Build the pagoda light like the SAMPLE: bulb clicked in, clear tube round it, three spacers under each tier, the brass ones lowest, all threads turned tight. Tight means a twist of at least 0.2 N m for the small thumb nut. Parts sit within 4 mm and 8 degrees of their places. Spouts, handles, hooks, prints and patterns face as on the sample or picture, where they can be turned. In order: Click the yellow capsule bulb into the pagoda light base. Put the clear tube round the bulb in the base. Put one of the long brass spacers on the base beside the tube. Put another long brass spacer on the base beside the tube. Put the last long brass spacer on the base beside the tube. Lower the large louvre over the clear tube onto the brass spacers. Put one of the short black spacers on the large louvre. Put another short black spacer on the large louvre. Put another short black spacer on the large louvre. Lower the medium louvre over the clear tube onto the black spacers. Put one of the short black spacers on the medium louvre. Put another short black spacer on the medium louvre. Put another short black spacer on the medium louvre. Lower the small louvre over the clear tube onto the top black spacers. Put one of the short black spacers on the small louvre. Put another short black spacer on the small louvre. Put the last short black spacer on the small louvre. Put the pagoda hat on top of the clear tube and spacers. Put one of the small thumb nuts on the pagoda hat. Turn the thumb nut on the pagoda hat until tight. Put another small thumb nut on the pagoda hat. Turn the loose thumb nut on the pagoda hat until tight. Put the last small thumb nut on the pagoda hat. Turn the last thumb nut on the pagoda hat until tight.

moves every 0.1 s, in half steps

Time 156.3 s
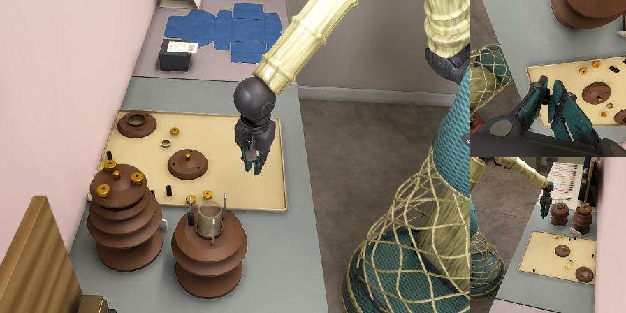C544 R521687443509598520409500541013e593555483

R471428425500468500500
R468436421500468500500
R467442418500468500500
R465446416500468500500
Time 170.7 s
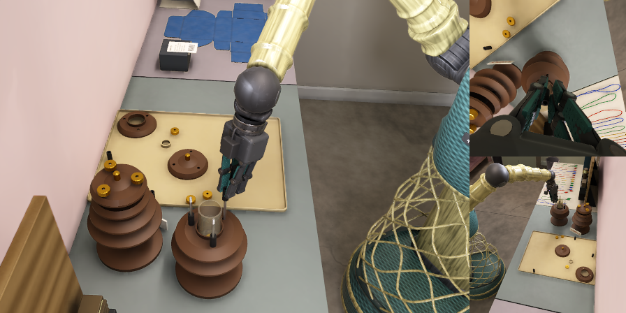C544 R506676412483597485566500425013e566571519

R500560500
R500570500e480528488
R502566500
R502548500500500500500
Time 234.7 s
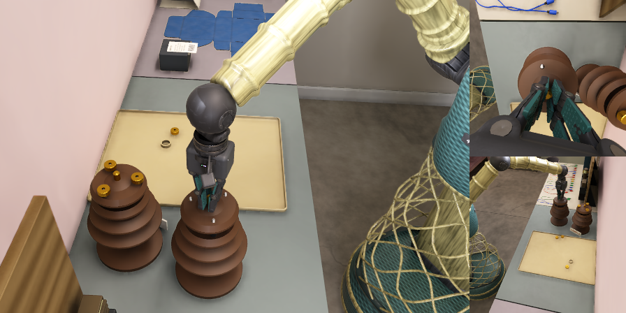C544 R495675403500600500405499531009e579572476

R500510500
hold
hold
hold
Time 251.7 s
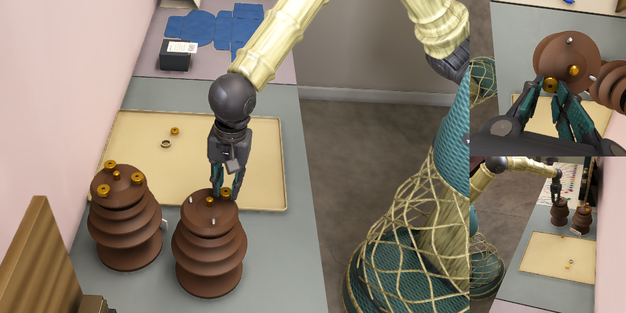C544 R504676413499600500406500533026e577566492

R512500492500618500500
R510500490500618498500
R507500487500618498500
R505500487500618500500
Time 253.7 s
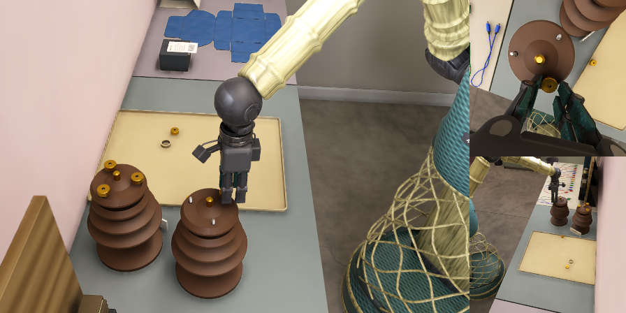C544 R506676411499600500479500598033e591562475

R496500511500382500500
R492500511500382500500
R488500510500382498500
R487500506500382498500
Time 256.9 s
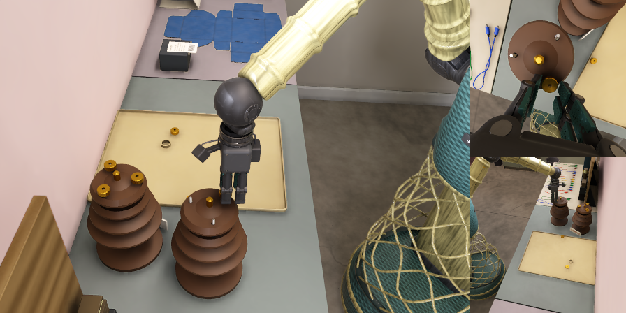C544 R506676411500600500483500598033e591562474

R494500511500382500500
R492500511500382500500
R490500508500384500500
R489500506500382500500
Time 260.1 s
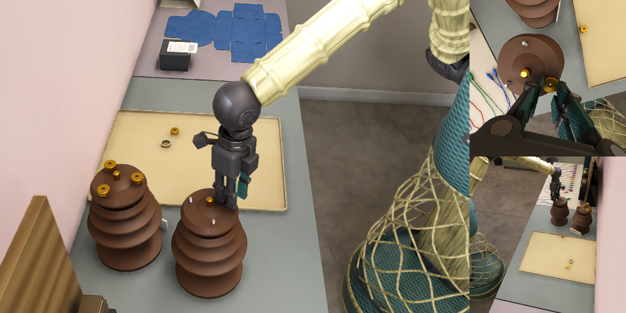C544 R506676408500600500560500580025e600565459

R503500505500458500500
R506500509500418500500
R504498513500392500500
R501498516500382500500e448490582
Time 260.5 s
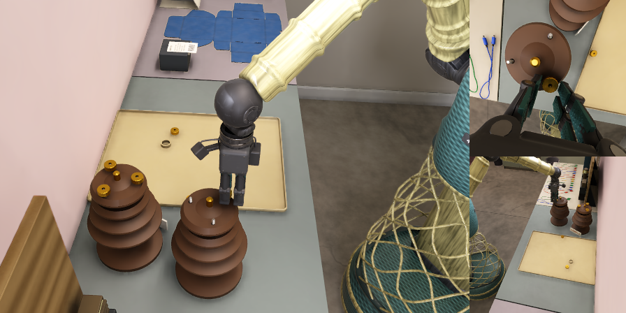C544 R507676410500600500499500600033e595562469

R497500514500382500500
R495500513500382500500
R494500511500382500500
R490498508500384500500
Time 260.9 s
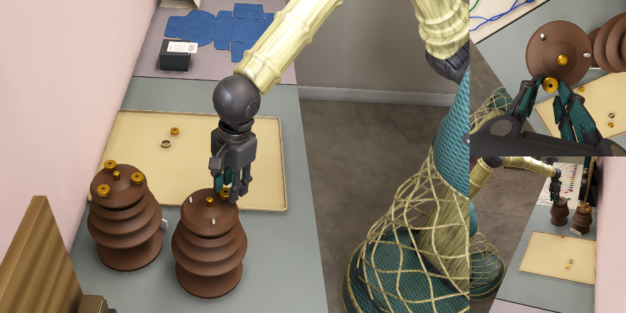C544 R505676412499600500421499562033e583563486

R487498506500382498500
R487500504500382498500
R486500501500382500500
R488500498500382500500
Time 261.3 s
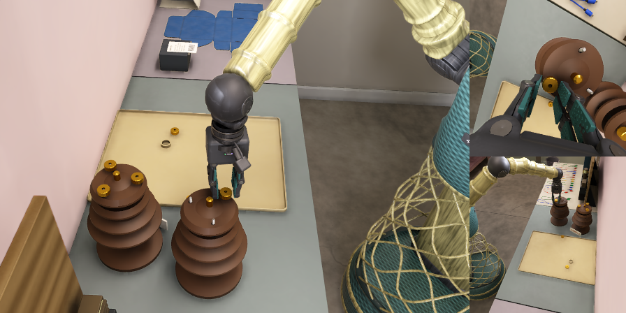C544 R502676413500600500403500477033e571569498

R489500494500384500500
R489502492500386500500e454546540
R491500492500412500488
R498500498498466500500
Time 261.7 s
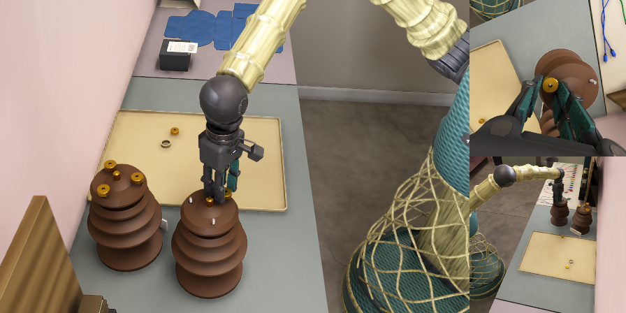C544 R500676412500600500442500419025e562578506

R506500501498524500500
R509500506500574500500
R513500507500604500500
R515500505500616500495
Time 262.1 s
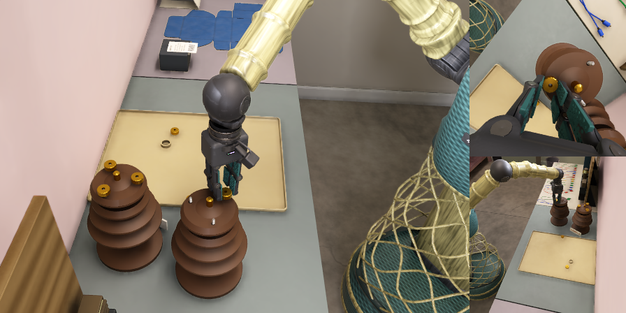C544 R501676413500600499407499464025e567573503

R516500501502620500500
R516498499502620498500
R515500495500618500500e551470445
R514500492500620500500e552474439
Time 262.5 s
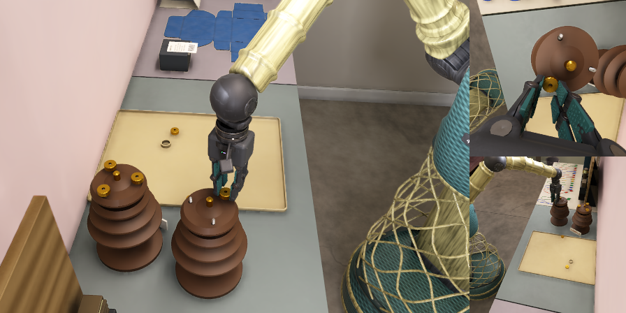C544 R505676413499600499414500550025e578565492

R512500490500620500500e554480431
R508500487502618500500
R507500487500618500500
R503500484500618500500
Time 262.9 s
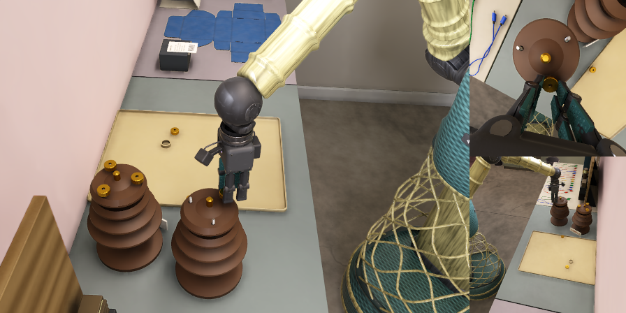C544 R507676410500600500486500599025e590562477

R499500486500618500500
R497500485500618500500
R494500489502596500510
R497500495502544500508
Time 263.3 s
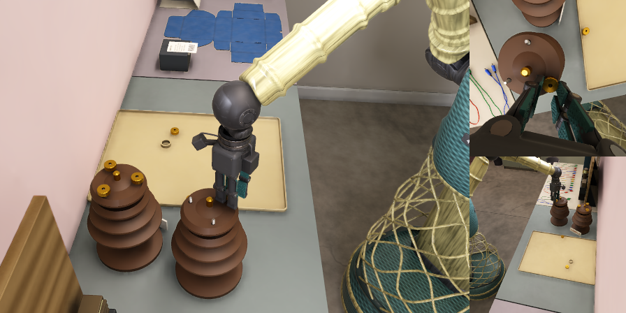C544 R506676408500600500557500582032e599564461

R502500502500482502500
R504500511500428502500
R505498515500394500500
R501498514500382500500
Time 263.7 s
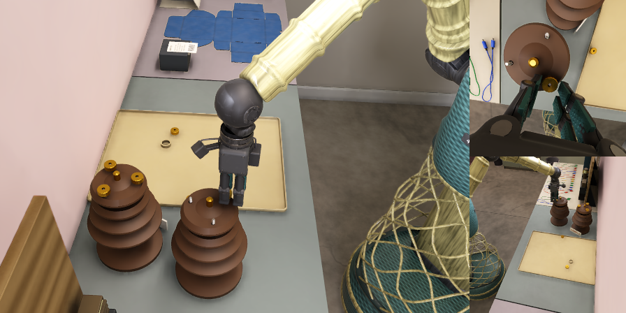C544 R507676410500600500503500600033e595562469

R497498514500380500500
R495500513500382500500e442504579
R493500513500382500500e440512578
R490500510500382500500e444520571
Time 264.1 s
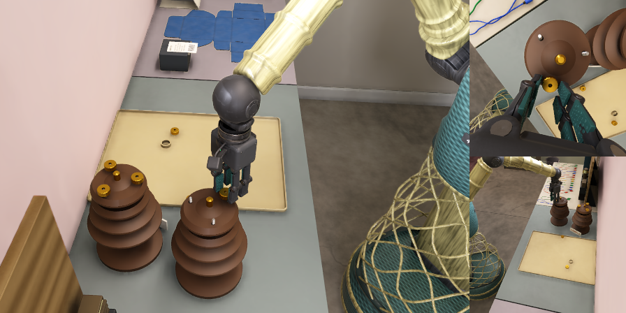C544 R505676413499600500424500565033e583563485

R489500506500382500500e445526565
R489500504500382500500e444532561
R487498502500382500500e447536555
R486500499500382500500e448540547
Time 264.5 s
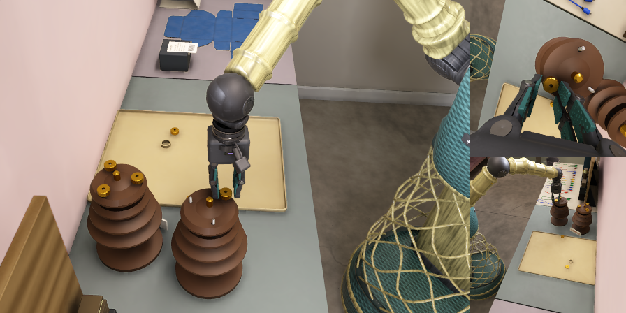C544 R502676413500600500402500481033e571569499

R487500493500384500500e451542542
R489500492500386500500
R491500492500404500488
R497500495500454500500
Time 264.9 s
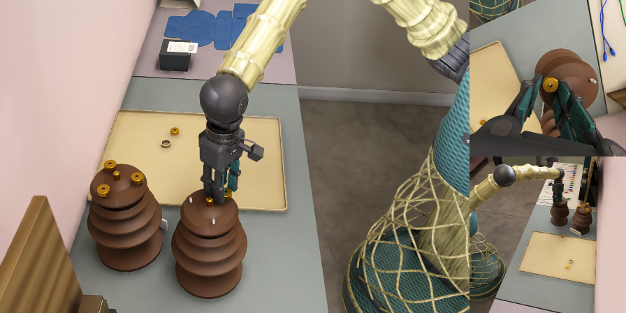C544 R500676412500600500441500419026e562578506

R504500501500512500500
R509500504500566500500
R513500507500600500500
R515500505500614500495
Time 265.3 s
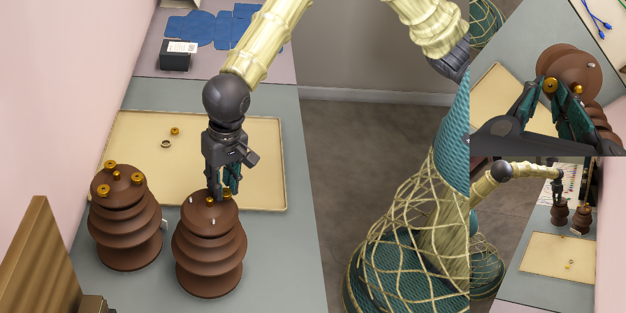C544 R501676413500600499408500460025e566574503

R516500503500618500500e547460458
R516500499502618500500e548464452
R515500497502618500500e552468443
R513500494500620498500e555470433
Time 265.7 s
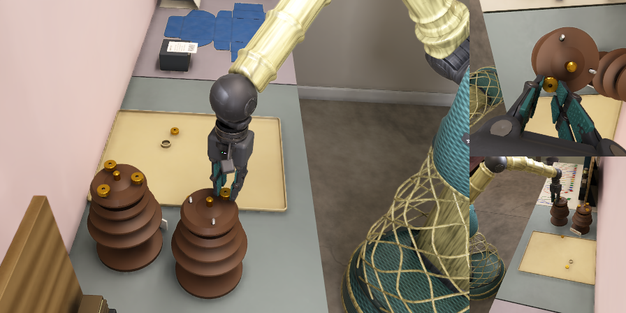C544 R505676413500600500412500547025e577566493

R512500490500618500500e556476431
R510500488502618500500
R507500487502618500500
R505500487500618500500
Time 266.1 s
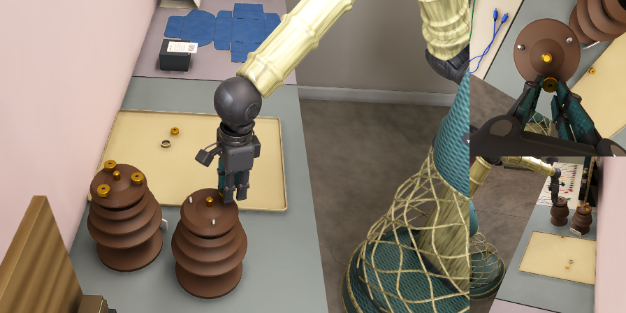C544 R506676410500600500481500598025e589562478

R501500486500618500500
R497500485500618500500
R496500487502606500500
R497500493502564500500
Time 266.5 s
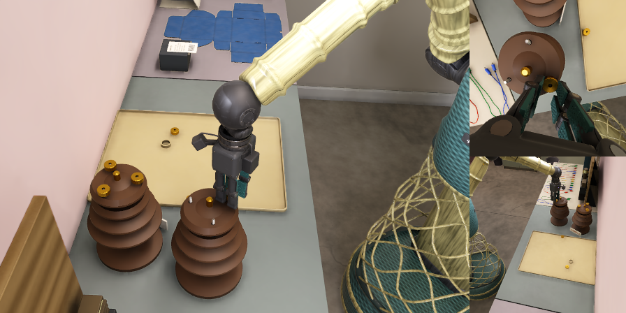C544 R506676408500600500558500582025e599564462

R498500498
R500500500500502500500
hold
R500500500500498500510
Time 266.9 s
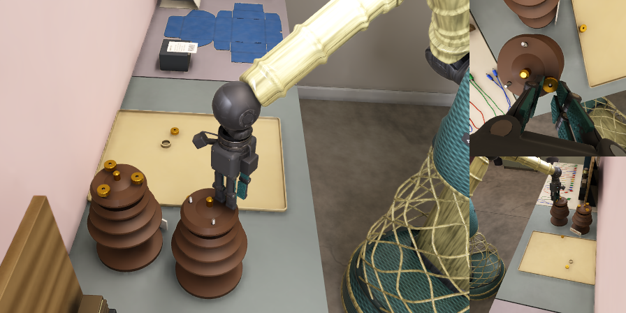C544 R506676408500600500561500579025e600565460

R502500500500490500508
R502498502500474500500
R504498509500434500500
R506500513500398500500
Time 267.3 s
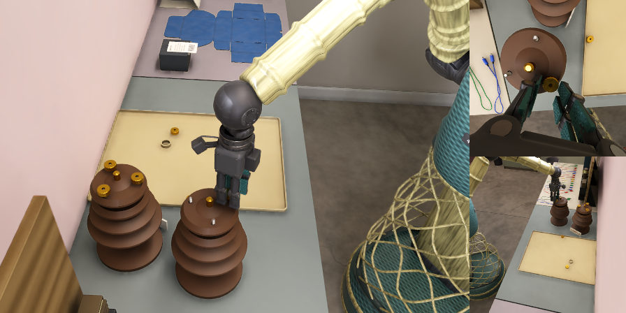C544 R507676409500600500529500596033e597563464

R501500516500386500500
R497498514500382500500
R498498512500382500500e444504581
R496500511500382500500
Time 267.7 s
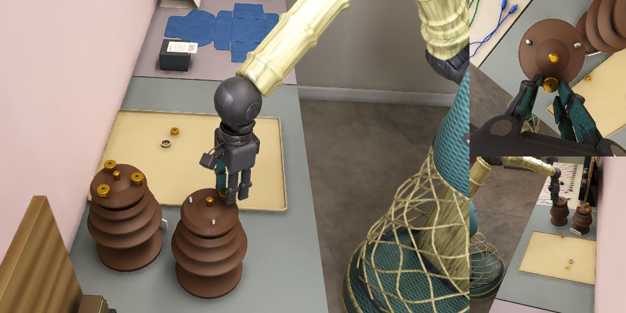C544 R506676412499600500444499583033e587562481

R490500512500382500500
R488500508500382498500
R489500504500382498500
R487500502500382500500
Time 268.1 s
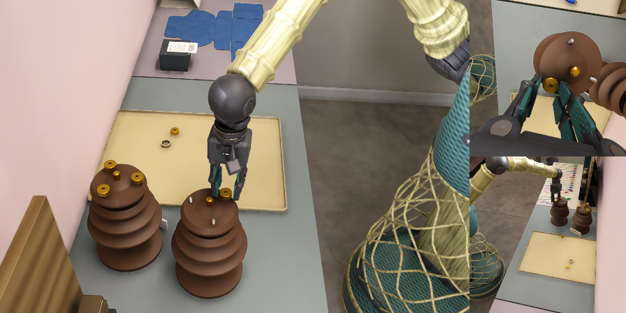C544 R503676413500600500400500508033e575567495

R486500499500382500500
R487500495500384500500
R489500492500386500500
R492498490500394500486
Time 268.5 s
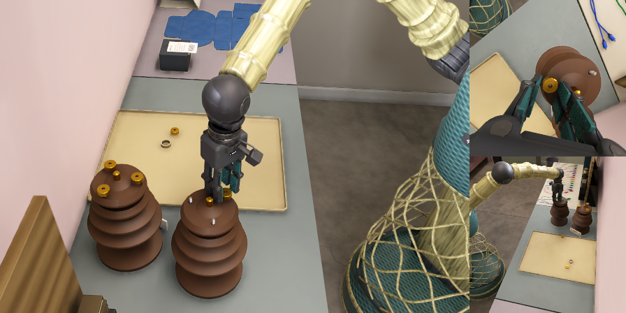C544 R500676412499600500430500429033e565575504

hold
R502500500498500500500e495504505
R507500505500554500500e514484492
R511500508500594500500e531468477
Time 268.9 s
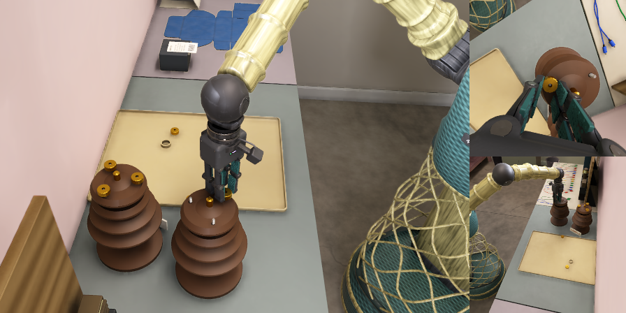C544 R501676413499600500422500438025e563577506

R515500507500614500493e541458465
R516500503500620500504
R516500501500620500500
R517500497502620498500
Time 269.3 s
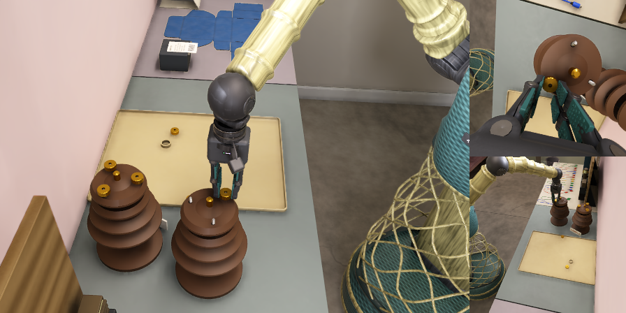C544 R504676413499600499402500521025e573568497

R515500495502620498500
R514500492502620500500
R510500490500618500500
R508500487500620500500e552490428
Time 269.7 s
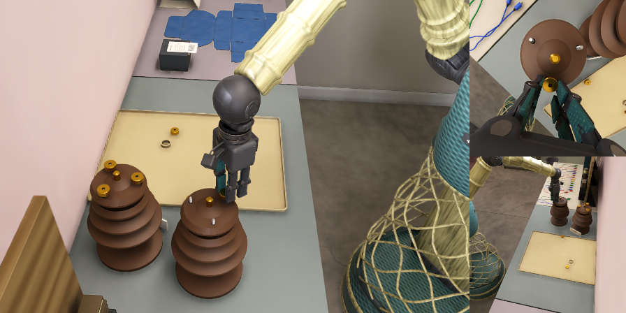C544 R506676411500600499456500590025e585562483

R505500487502618500500e551498426
R503502486502618500500
R499502486500618500500
R496502487500612500510
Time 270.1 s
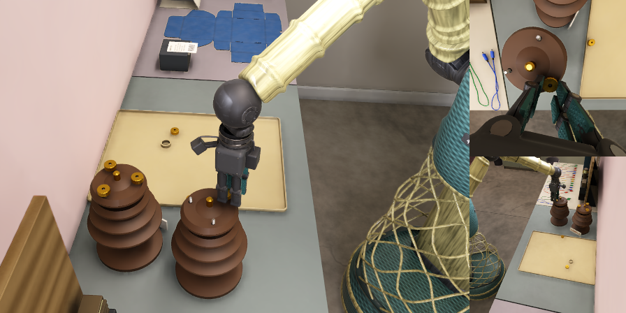C544 R506676408500600500542500591025e596563467

R497500493500564500508
R500500498502508500500
R503500507500448500500
R504500511500404500500
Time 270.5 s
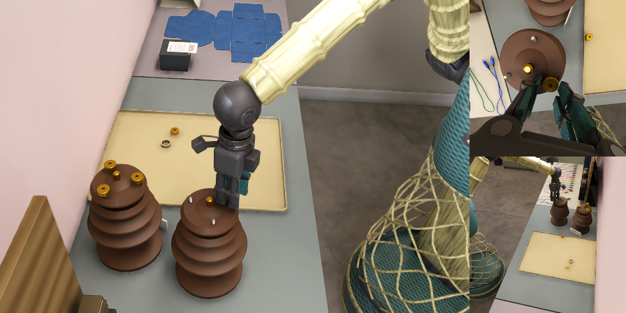C544 R506676408500600500534500594033e597564464

R503498517500386500500
R501498514500382500500
R497498514500382500500
R493500513500382500500
